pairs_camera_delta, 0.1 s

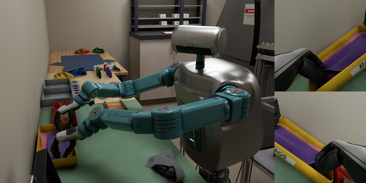R -346 174 1263, -14 99 8, -94 -11 -31, 9, tips 15 35 124, 21 59 125, 4 59 125. L -293 244 1050, -29 88 39, 93 17 33, 8, tips 15 -35 124, 21 -58 125, 4 -58 125. Base. Camera 589, 0 -95 -31

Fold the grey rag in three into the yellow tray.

R: position x=+0 y=+0 z=+0 grip=+4 thumb thumb_x=+0 thumb_y=-2 thumb_z=+0 index index_x=+0 index_y=+2 index_z=+0 middle middle_x=+0 middle_y=+2 middle_z=+0 | L: position x=+0 y=+0 z=+0 grip=+5 thumb thumb_x=+0 thumb_y=+2 thumb_z=+0 index index_x=+0 index_y=-3 index_z=+0 middle middle_x=+0 middle_y=-3 middle_z=+0 | base forward=+0 left=+0 turn_left=+0.0
